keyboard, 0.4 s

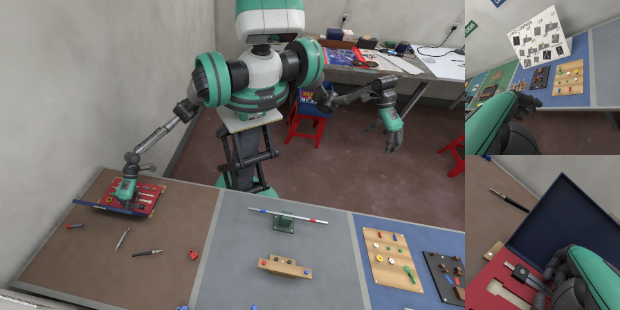R -430 867 458, -2 99 -16, -17 -16 -97, 10, tips 18 29 106, 18 65 108, 7 44 69, -10 41 59, -22 41 53. L 595 573 601, 0 100 -1, -40 1 92, 96, tips 15 12 123, 21 -106 124, 4 -106 125, -13 -107 122, -28 -104 102. Base. Camera 1659, 2 74 67, 100 -2 0

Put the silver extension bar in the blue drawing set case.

R> a3 r38 i1 e6 j1 middle 0 0 2 ring 0 -1 3 little 0 0 2
